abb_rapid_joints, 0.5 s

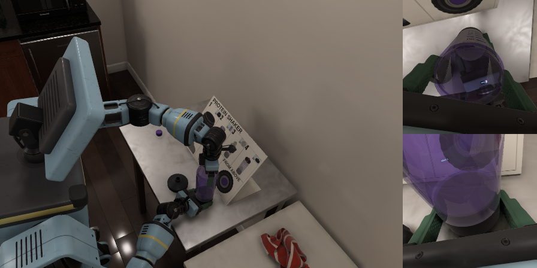R joints 29 6 -49 85 -25 -40 -131, 541 15 16, 88 28 -39, 31 -95 2, 79. L joints 94 4 -88 56 -93 90 -145, 548 18 178, 0 0 -100, -30 -95 0, 92. Torso joints 519. Base. Camera 160 -641 1191, 32 62 -72, 92 -37 8
T_ROB_R: MoveAbsJ [28.6,6.3,-49.1,85.1,-25.0,-40.3,-130.8], vmax, fine, tool0;
T_ROB_R: g_MoveTo 78.5;
T_ROB_L: MoveAbsJ [94.2,3.6,-87.6,55.9,-93.4,90.2,-145.1], vmax, fine, tool0;
T_ROB_L: g_MoveTo 91.7;
Set_torso [519.2];
Set_base [0.0,0.0,0.0];

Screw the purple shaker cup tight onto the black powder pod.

T_ROB_R: MoveAbsJ [28.7,6.3,-49.2,85.1,-24.8,-40.3,-131.0], vmax, fine, tool0;
T_ROB_R: g_MoveTo 68.9;
T_ROB_L: MoveAbsJ [94.2,3.3,-87.6,55.0,-93.0,90.8,-145.7], vmax, fine, tool0;
T_ROB_L: g_MoveTo 105.7;
Set_base [-0.1,0.0,0.0];
